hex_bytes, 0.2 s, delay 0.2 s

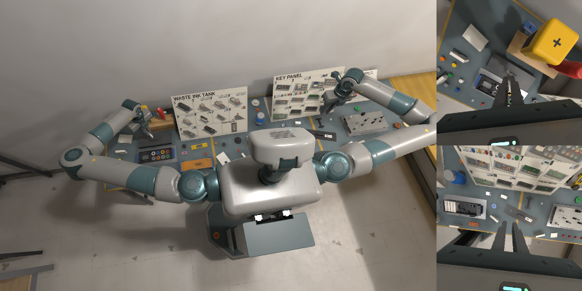R 549 1004 601, 0 100 0, 99 0 16, 16. L -410 1134 550, -1 100 1, 67 0 75, 8. Base. Camera 1265, -1 92 38, 100 1 0

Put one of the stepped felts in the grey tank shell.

804801802800800800E0562E9FD7F980D7F28C0FFF800800800
